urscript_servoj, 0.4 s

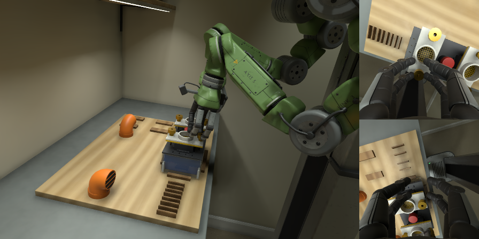R joints -23 -63 88 88 105 159 -36, 301 -124 176, -3 -10 -99, -98 22 1, 33, tips 18 -24 147, 18 24 147, -18 25 147, -18 -25 147. L joints -35 -44 62 102 55 -152 -156, 323 67 158, 15 5 -99, 32 -95 0, 15, tips 18 16 147, 18 -16 146, -18 -18 147, -18 18 147. Torso joints 818. Base. Camera 277 735 473, 14 -91 -39, -98 -19 10
servoj([-0.4101, -1.1002, 1.5376, 1.5340, 1.8271, 2.7797, -0.6262]) # right
rq_move(189) # right
set_thumb([0.018, -0.024, 0.147]) # right
set_index([0.018, 0.024, 0.147]) # right
set_middle([-0.018, 0.025, 0.147]) # right
set_ring([-0.018, -0.025, 0.147]) # right
servoj([-0.6131, -0.7764, 1.0862, 1.7856, 0.9670, -2.6551, -2.7286]) # left
rq_move(224) # left
set_thumb([0.018, 0.016, 0.147]) # left
set_index([0.018, -0.016, 0.146]) # left
set_middle([-0.018, -0.018, 0.147]) # left
set_ring([-0.018, 0.018, 0.147]) # left
set_torso([0.818])
set_base([0.000, 0.000, 0.0000])

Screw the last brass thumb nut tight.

set_thumb([0.018, -0.025, 0.147]) # right
set_index([0.018, 0.025, 0.147]) # right
set_middle([-0.018, 0.024, 0.146]) # right
servoj([-0.6118, -0.7777, 1.0903, 1.7830, 0.9681, -2.6571, -2.7258]) # left
rq_move(189) # left
set_thumb([0.018, 0.025, 0.147]) # left
set_index([0.018, -0.025, 0.146]) # left
set_middle([-0.018, -0.015, 0.143]) # left
set_ring([-0.018, 0.016, 0.143]) # left
